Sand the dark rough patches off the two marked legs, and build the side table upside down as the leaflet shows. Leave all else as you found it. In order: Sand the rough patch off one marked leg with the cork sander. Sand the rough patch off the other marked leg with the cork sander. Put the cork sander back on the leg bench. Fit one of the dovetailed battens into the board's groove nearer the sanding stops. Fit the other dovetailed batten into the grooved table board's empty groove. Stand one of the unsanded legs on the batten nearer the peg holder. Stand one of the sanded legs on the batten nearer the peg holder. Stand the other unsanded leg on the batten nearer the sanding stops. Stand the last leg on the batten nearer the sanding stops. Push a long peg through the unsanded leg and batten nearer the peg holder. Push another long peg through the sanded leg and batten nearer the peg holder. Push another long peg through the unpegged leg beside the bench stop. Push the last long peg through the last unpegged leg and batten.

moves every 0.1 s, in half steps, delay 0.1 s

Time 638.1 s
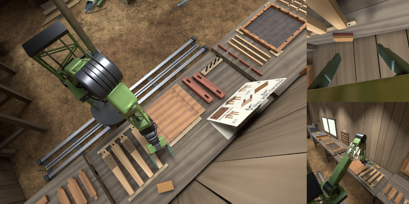C567 R485761257537554425585513552104e440614323

hold
R498500501502502499500
R497498502502504496500
R493494504504510492500
R489492509510516489500
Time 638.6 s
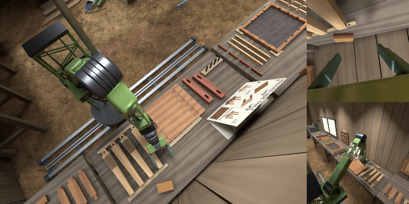C567 R484760258537555425586511550104e440614323

R486488512513520484500
R484486513515524483500
R484488513517526482500
R485488514516528480500
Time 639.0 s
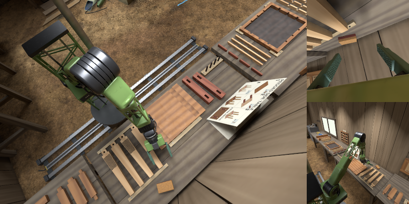C567 R481758260531558425593496535104e438610326

R482486512513528480500
R483488514514526481500
R483488514516526480500
R483488514513528480500
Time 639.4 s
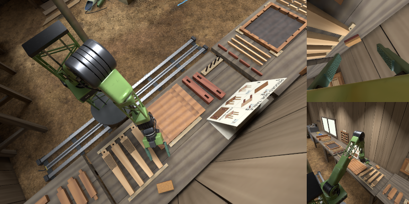C567 R478755263525562426597478514104e436605330

R483486514513528480500
R484488513514528481500
R484488513513528480500
R485488514513526480500
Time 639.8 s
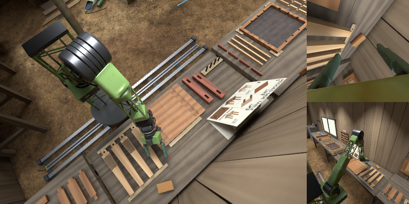C567 R474752266519566428592463491104e434601333

R485488514513526480500
R485488514511528481500
R485488514511528481500
R485488514513528480500
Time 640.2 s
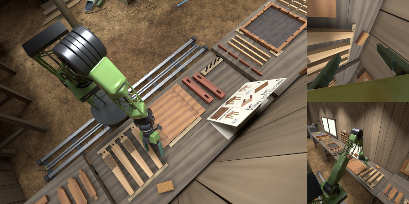C567 R471750269515570430581451469104e431597337

R484488513511528481500
R486490512511528481500
R485486514510528479500
R485486514510528479500
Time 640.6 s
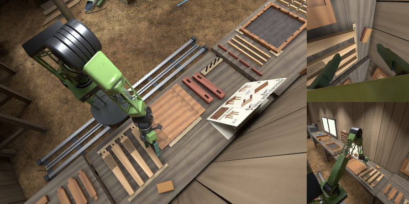C567 R467747272512574433564443448104e428593339

R487490513511528481500
R484490513511528481500
R484488513510530479500
R487488513510530479500
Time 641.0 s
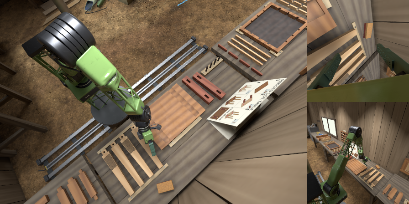C567 R464744275510577437541439432104e424589342

R487490513511528481500
R485488514511528481500
R485488514510528482500
R487488513510530482500
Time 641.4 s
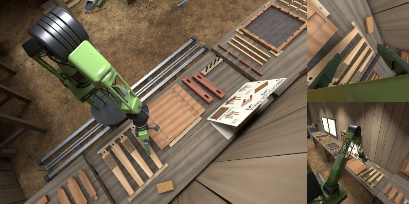C567 R461742278508581441516441421104e420585344

R487490513511530481500
R487488513510528479500
R487488513508528480500
R487488513510530482500
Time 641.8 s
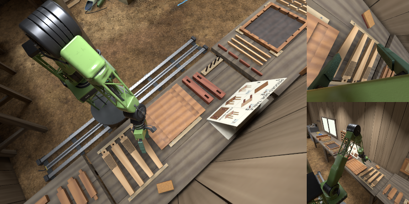C567 R459739281508584446489447416104e415582346

R490488514510530482500
R489488512510530482500
R487488513510530482500
R487490513511530481500
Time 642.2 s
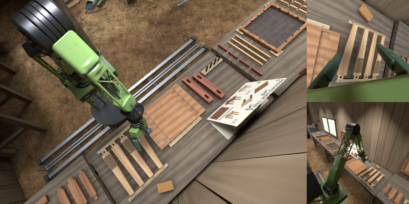C567 R456736284508586450462456418104e411579348

R488488515510528482500
R490488514510528482500
R488488515510530482500
R487490513510530482500
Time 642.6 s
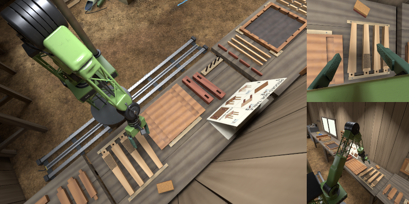C567 R454734287510588454439469427104e407576350

R489490512510530482500
R489488512510530482500
R489488512510530482500
R489488512511530483500
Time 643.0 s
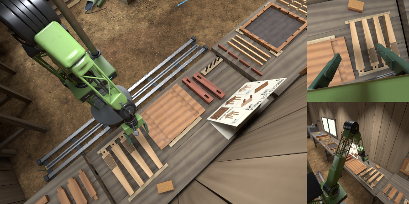C567 R451731290512590458421484441104e402573352

R490490514511528483500
R490490511509524485500
R493492507507518488500
R496496505503512493500
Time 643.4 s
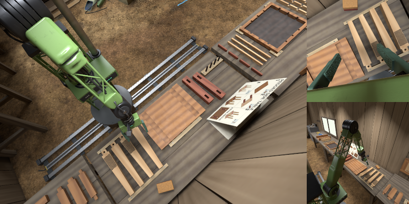C567 R449729292515591462409498458104e398570354

R498498504502508496500
hold
hold
hold
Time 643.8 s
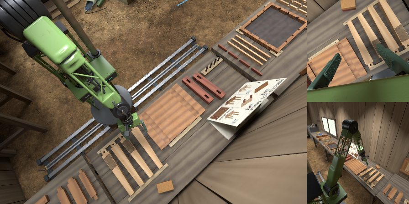C567 R448728293516591462407501462104e397570355

hold
B500496503
B500489508
B500481513
B499473517
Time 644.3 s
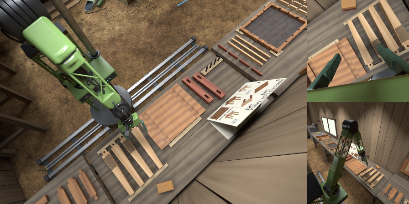C567 R448728293516591463408500461104e396570354

B499466522
B498460527
B497454531
B496448534
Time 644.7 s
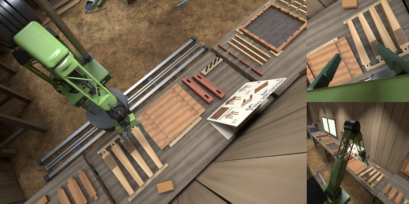C567 R445729292519591464411500454104e389570350

B493443537
B491439540
B490436542
B487434543
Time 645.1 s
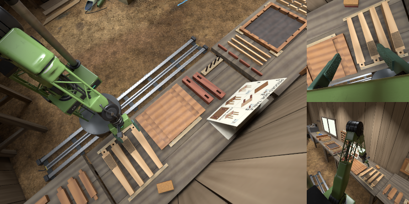C567 R437728292523591466417500444104e376570343

B484433545
B482432546
B479433545
B477435544
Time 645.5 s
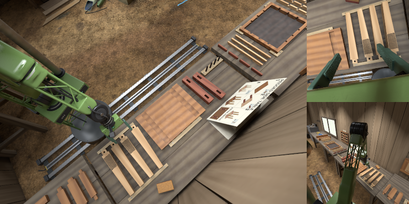C567 R426729293527591470425500433104e359570335

B476438544
B475441542
B474445540
B474450537
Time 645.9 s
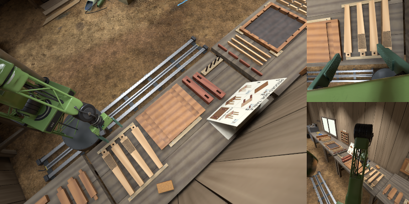C567 R413728296531591474435500424104e341570328

B476455533
B478461530
B480468526
B483474522
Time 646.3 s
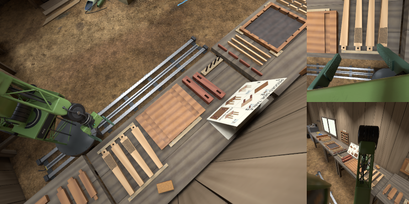C567 R401728299534591477443500418104e326570324

B486479517
B489485512
B494492507
hold
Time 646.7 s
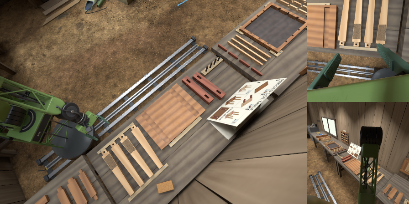C567 R395728301535591479447500415104e317570322

hold
hold
hold
R508504490500498500500
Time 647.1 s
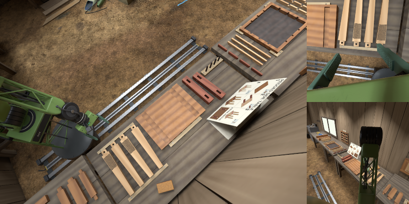C567 R395728301535591479447500415104e317570322

R517508479502496499500
R534516464502494499500
R545522449503492498500
R559526433503488498500
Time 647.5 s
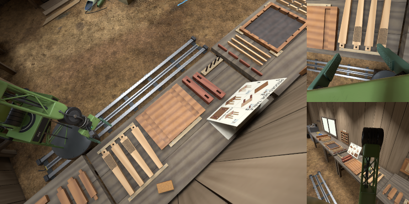C567 R400731296536591481450502414104e320572318

R568528424504486495500
R571530422504486495500
R571530422501484494472
R567526427501484494500
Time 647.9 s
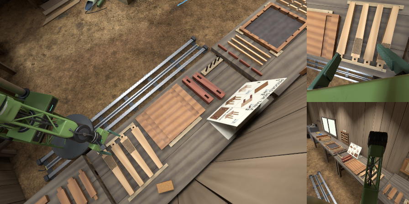C567 R414738279540591487459505409104e331580305

R563522432501484494500
R567524430501484494500
R572526427501482494500
R572530424501480494500
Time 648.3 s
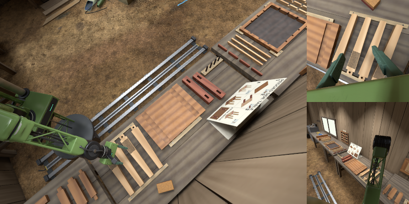C567 R429744264545589494471508405076e340589292

R571530422498480494500
R574532423498480494500
R573534426498478494500
R572534424496478493500
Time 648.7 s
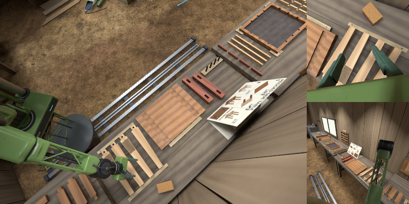C567 R444752247548588501487508401076e349602278

R573536426496478493500
R573540428496476493500
R574542430494476494500
R572544438494476494500
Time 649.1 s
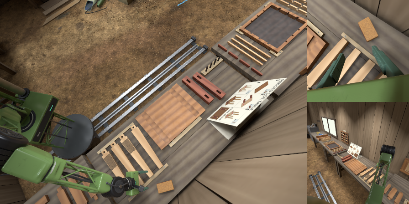C567 R460760231551586507505505400076e358618265

R569548448494476494500
R557546460495480496500
R543536474496486498500
R527522487496492498500
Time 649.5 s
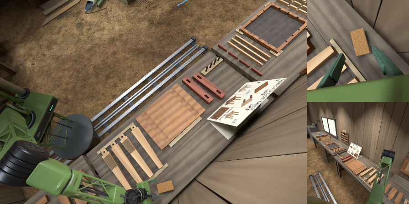C567 R473770220551585512521501402076e366636256

R513512494
R504502499
R501500502500500500500
hold
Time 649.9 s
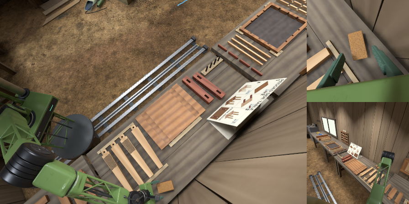C567 R475773219551585512524500403076e369641254

hold
R502500499
R504508499
R509516503
R518528505
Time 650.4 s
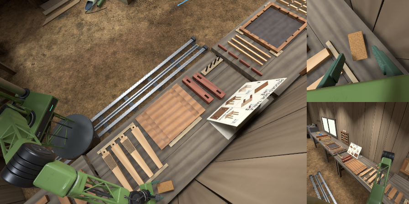C567 R476773219551585512524500403076e369642254

R523536506
R525540505
R524536508
R522534507
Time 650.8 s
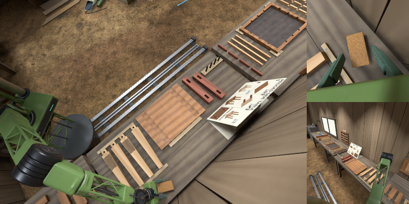C567 R480780220551585513524500403076e373649254

R518528505
R511518502
R507510500
hold
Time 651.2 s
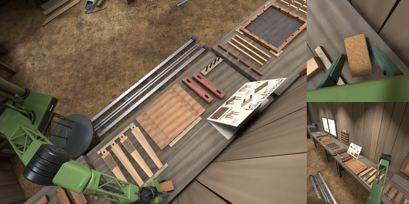C567 R484787222551585513524500403076e377655255

hold
R500500500500500500460
R500500500500500500460
R500502500500500500460
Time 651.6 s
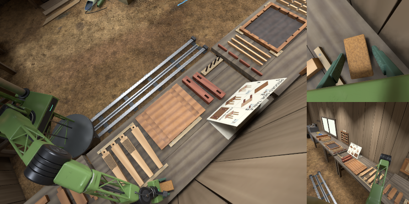C567 R485787221551585512524500403074e377656255

R500500500500500500460
R500500500500500500490
R500500500500500500490
R500500500500500500490
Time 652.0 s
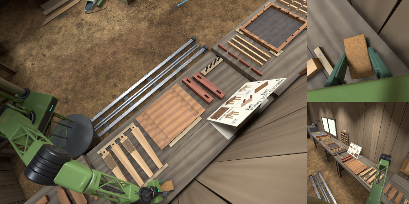C567 R485787222551585512524500403054e377656255

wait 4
R500494500
R498484501502502499500
R492468505507506496500
R481456510510510493500
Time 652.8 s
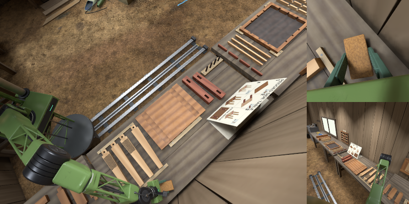C567 R484785222552585513523501403054e377654255

R466446518515514490500
R454444525518518488500
R440448530521520489500
R431456533522524490500
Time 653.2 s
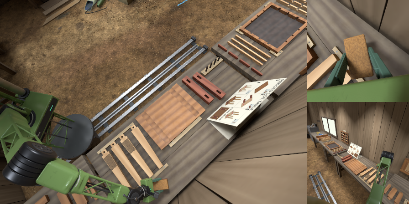C567 R476773226560578515511511401054e370642256

R425464532519526492500
R423470532514528493500
R421478533513528494500
R421482533512530497500
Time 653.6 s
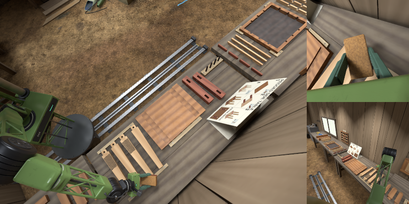C567 R460766233568572512492523403054e361626258

R420486531509530499500
R418488532506530501500
R417492530502530503500
R416496529500530507500
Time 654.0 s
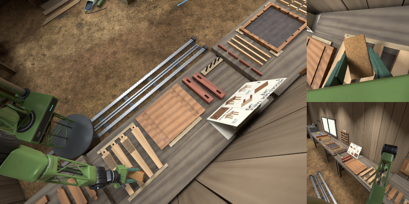C567 R442763240570571500471529409054e354615264

R414502530497530509500
R414506530495530511500
R414508530494528513500
R413512531494528516500
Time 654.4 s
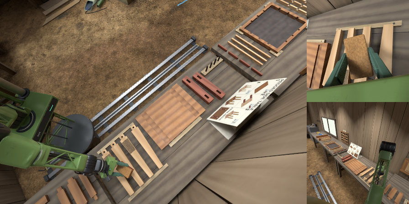C567 R423763247564575483450524417054e351606272

R413518531493528519500
R414522530492526520500
R419528527493524522500
R430532524493522522500
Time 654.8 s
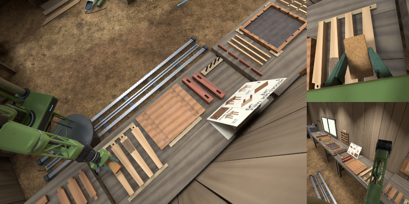C567 R403767253548581468432512428054e351602282

R447532518493518519500
R466528513496512512500
R483518507497506507500
R494508502499502503500
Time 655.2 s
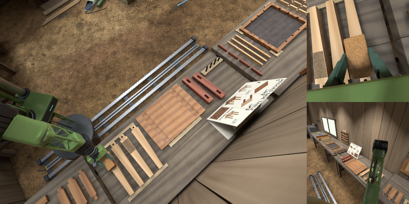C567 R392773257535585460423501436054e355604287

hold
R502500499500502500500
hold
hold
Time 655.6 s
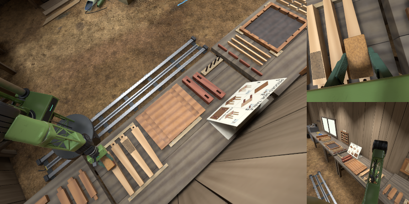C567 R392774257533585459423500437054e356605288

R499510503
R499520506
R499526503
R498526501
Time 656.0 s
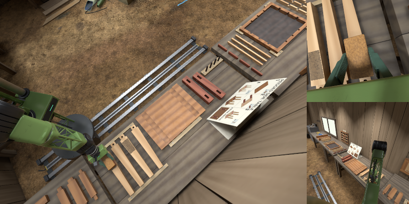C567 R392776257533585459423500437054e358607288

R498522501
R503514498
R525508472
R540508452
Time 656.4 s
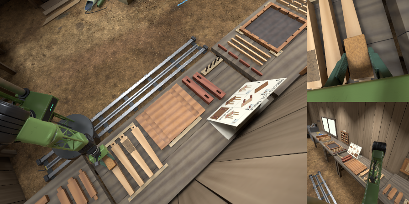C567 R392779257533585459423500437054e361611287

R510508486
R468508538
R444508568
R448508563
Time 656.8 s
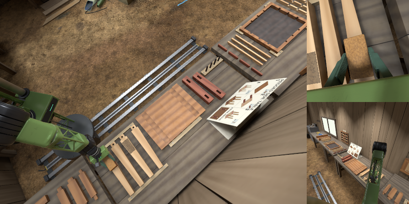C567 R392779258534584459423500437054e361611286

R490508514
R535508458
R557508429
R551508435
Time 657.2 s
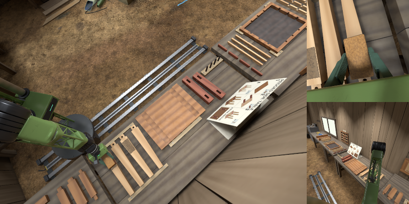C567 R392780257534585459423500437054e362611288

R512506485
R467506541
R445506570
R450506562
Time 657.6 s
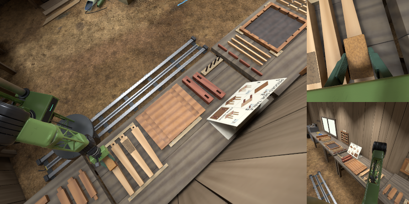C567 R391780258534585459423500437054e361611286

R489506512
R533506459
R555506430
R552506437
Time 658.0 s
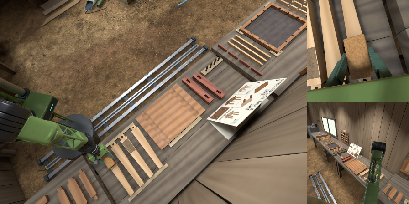C567 R392780257534585459423500437054e362611288

R512506485
R467506541
R442506569
R448506563
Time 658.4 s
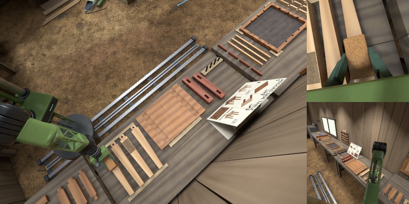C567 R392780258534585459423500437054e361611286

R489506512
R535506458
R557506429
R550506438
